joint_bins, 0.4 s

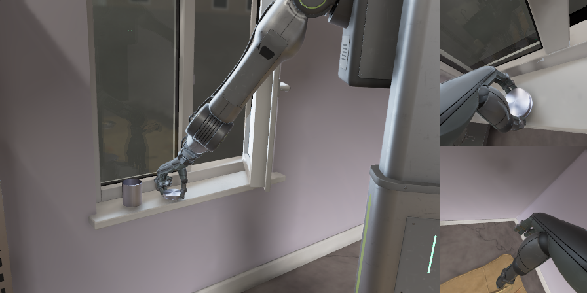R joints 34 54 99 50 -92 17, 688 -491 515, -1 0 -100, 100 0 -1, 114, tips 18 -13 147, 25 124 148, 5 125 149, -15 125 145, -33 123 122. L joints 2 35 64 -1 -54 74, 469 711 21, 0 0 -100, -34 -94 0, 68, tips 18 -12 148, 29 -98 149, 8 -97 149, -12 -48 73, -25 -48 66. Torso joints 784. Camera -957 330 635, 95 14 -28, 15 -99 4

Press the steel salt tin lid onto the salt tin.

128 128 128 128 128 128 255 128 128 128 128 128 128 128 128 128 128 128 128 128 128 128 114 149 168 150 101 127 118 129 128 127 128 128 128 128 128 128 128 127 125 127 128 125 128
